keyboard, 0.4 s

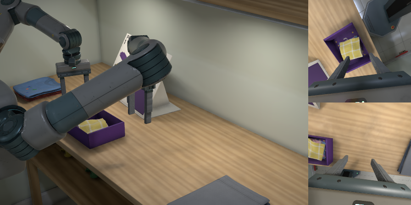R -77 776 1625, -4 100 -4, 60 0 -80, 90. L -336 806 1836, 0 100 0, -95 0 -30, 77. Base. Camera 1754, -1 41 91, 100 3 0

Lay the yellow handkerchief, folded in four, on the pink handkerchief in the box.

L> a44 r22 w48 e8 z25
